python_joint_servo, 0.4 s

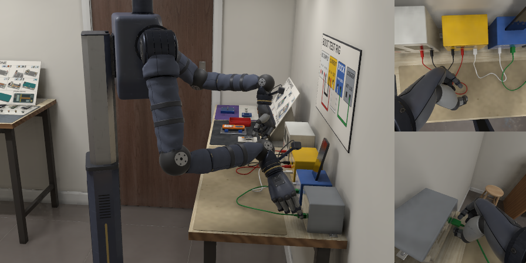R joints 1 23 -14 94 -25 -88 129, 471 -414 49, 45 -16 -88, -26 -96 4, 11, tips 15 28 124, 15 66 126, 6 43 72, -10 41 64, -22 39 57. L joints 50 17 -58 77 64 -89 62, 493 15 151, -67 -35 -65, -69 -3 72, 11, tips 15 -28 125, 15 -65 126, 7 -43 74, -10 -40 66, -22 -39 59. Torso joints 837. Base. Camera -111 -1486 685, 22 93 -30, 97 -23 1
right.servo_j([0.017, 0.394, -0.236, 1.645, -0.439, -1.541, 2.259])
right.gripper.move(0.011)
right.move_thumb(0.015, 0.028, 0.124)
right.move_index(0.015, 0.066, 0.126)
right.move_middle(0.006, 0.043, 0.072)
right.move_ring(-0.010, 0.041, 0.064)
right.move_little(-0.022, 0.039, 0.057)
left.servo_j([0.865, 0.304, -1.007, 1.338, 1.120, -1.551, 1.076])
left.gripper.move(0.011)
left.move_thumb(0.015, -0.028, 0.125)
left.move_index(0.015, -0.065, 0.126)
left.move_middle(0.007, -0.043, 0.074)
left.move_ring(-0.010, -0.040, 0.066)
left.move_little(-0.022, -0.039, 0.059)
torso.move(0.837)
base.move(0.000, 0.000, 0.000)

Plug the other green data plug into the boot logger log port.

right.servo_j([-0.045, 0.416, -0.219, 1.846, -0.432, -1.659, 2.197])
right.move_thumb(0.014, 0.028, 0.124)
right.move_index(0.015, 0.066, 0.125)
right.move_middle(0.006, 0.043, 0.074)
right.move_ring(-0.010, 0.040, 0.065)
right.move_little(-0.022, 0.039, 0.059)
left.servo_j([0.875, 0.471, -1.102, 1.660, 0.846, -1.476, 1.043])
left.move_index(0.015, -0.065, 0.125)
left.move_little(-0.021, -0.039, 0.059)
